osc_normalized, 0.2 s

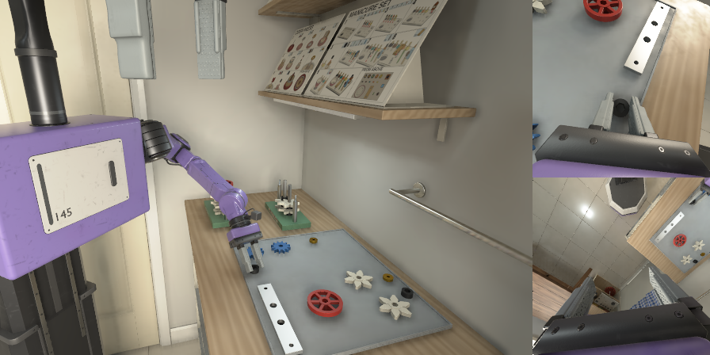R 509 -166 581, 0 0 -100, 0 100 0, 94. L 353 326 30, 53 -36 -77, -56 -83 0, 29. Base. Camera 702 -416 572, -37 88 -30, 92 39 1

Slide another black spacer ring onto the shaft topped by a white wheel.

[0.000, 0.000, 0.000, 0.000, 0.000, 0.000, -1.00, 0.028, 0.089, 0.188, -0.001, 0.001, 0.042, 1.00, 0.000, 0.000, 0.000]
